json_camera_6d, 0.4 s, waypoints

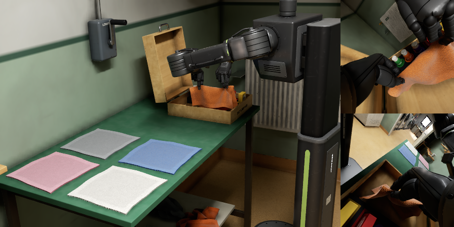R 268 -134 2085, 4 94 33, -48 31 -82, 2, tips 12 29 105, 21 42 105, 7 43 107, -9 36 47, -18 35 43. L 145 -132 2127, 5 94 33, -30 33 -89, 2, tips 14 -28 106, 21 -42 105, 6 -44 106, -8 -36 47, -18 -35 43. Base. Camera 1532, -4 -94 -33
{"right": {"position": [0.268, -0.134, 2.085], "rotation": [0.879, 0.126, -0.460, -0.475, 0.309, -0.824], "gripper": 0.002, "thumb": [0.012, 0.029, 0.105], "index": [0.021, 0.042, 0.105], "middle": [0.007, 0.043, 0.107], "ring": [-0.009, 0.036, 0.047], "little": [-0.018, 0.035, 0.043]}, "left": {"position": [0.145, -0.132, 2.127], "rotation": [0.951, 0.060, -0.302, -0.305, 0.329, -0.894], "gripper": 0.002, "thumb": [0.014, -0.028, 0.106], "index": [0.021, -0.042, 0.105], "middle": [0.006, -0.044, 0.106], "ring": [-0.008, -0.036, 0.047], "little": [-0.018, -0.035, 0.043]}, "base": [0.000, 0.000, 0.000]}

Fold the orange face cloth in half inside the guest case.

{"right": {"position": [0.268, -0.136, 2.091], "rotation": [0.873, 0.131, -0.470, -0.486, 0.314, -0.816], "gripper": 0.000, "thumb": [0.014, 0.045, 0.100], "index": [0.017, 0.033, 0.102], "middle": [0.004, 0.034, 0.102], "ring": [-0.009, 0.036, 0.047], "little": [-0.018, 0.035, 0.043]}, "left": {"position": [0.147, -0.153, 2.155], "rotation": [0.878, 0.122, -0.462, -0.476, 0.312, -0.822], "gripper": 0.000, "thumb": [0.014, -0.046, 0.100], "index": [0.018, -0.033, 0.102], "middle": [0.005, -0.037, 0.103], "ring": [-0.009, -0.036, 0.047], "little": [-0.018, -0.035, 0.042]}, "base": [0.000, 0.000, 0.000]}
